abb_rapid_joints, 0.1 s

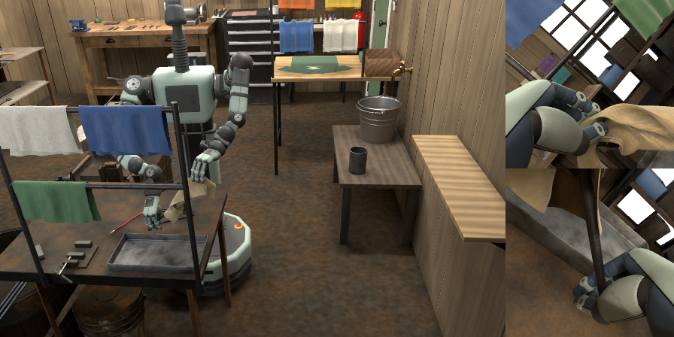R joints 47 15 130 75 38 63 -79, 609 -57 753, 4 17 -98, 97 -23 0, 0, tips 12 36 103, 18 44 105, 3 46 104, -10 40 101. L joints 130 13 6 95 -28 22 -34, 655 121 979, 45 -29 -85, -78 34 -53, 0, tips 17 -37 102, 22 -49 106, 4 -49 105, -11 -43 103. Torso joints 691. Base. Camera 1969 364 1724, -88 -3 -47, -1 100 -4
T_ROB_R: MoveAbsJ [46.7,15.5,130.0,74.8,37.9,63.1,-79.1], vmax, fine, tool0;
T_ROB_R: g_MoveTo 0.0;
T_ROB_R: Set_thumb [11.8,36.4,102.8];
T_ROB_R: Set_index [18.1,44.2,105.5];
T_ROB_R: Set_middle [3.3,45.6,104.1];
T_ROB_R: Set_ring [-10.3,40.3,101.1];
T_ROB_L: MoveAbsJ [129.7,13.1,5.9,95.4,-27.9,22.3,-33.8], vmax, fine, tool0;
T_ROB_L: g_MoveTo 0.0;
T_ROB_L: Set_thumb [16.7,-37.1,102.2];
T_ROB_L: Set_index [21.8,-49.0,105.7];
T_ROB_L: Set_middle [3.6,-49.1,105.1];
T_ROB_L: Set_ring [-11.0,-43.3,102.6];
Set_torso [691.1];
Set_base [0.0,0.0,0.0];

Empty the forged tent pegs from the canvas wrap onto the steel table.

T_ROB_R: MoveAbsJ [46.7,16.0,130.4,74.8,38.8,62.8,-79.3], vmax, fine, tool0;
T_ROB_R: Set_thumb [12.8,37.1,102.6];
T_ROB_R: Set_index [17.9,42.6,105.0];
T_ROB_R: Set_ring [-10.7,41.2,101.7];
T_ROB_L: MoveAbsJ [131.0,13.2,5.8,95.9,-27.5,21.7,-33.4], vmax, fine, tool0;
T_ROB_L: g_MoveTo 0.2;
T_ROB_L: Set_thumb [16.0,-56.8,91.7];
T_ROB_L: Set_index [16.8,-32.3,98.5];
T_ROB_L: Set_middle [3.5,-42.0,101.4];
T_ROB_L: Set_ring [-10.6,-43.8,102.0];
